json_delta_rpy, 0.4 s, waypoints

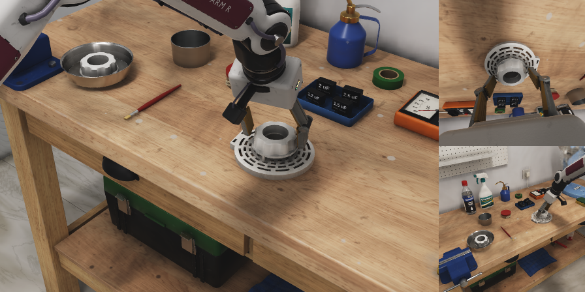R 735 -32 53, 38 11 -92, -28 96 0, 85. Camera -15 -525 685, 62 51 -60, 63 -78 0

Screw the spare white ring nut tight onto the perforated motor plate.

{"arm": {"position": {"x": 1.9, "y": -2.4, "z": 0.1}, "rotation": {"roll": -0.1, "pitch": 0.1, "yaw": 32.5}}}
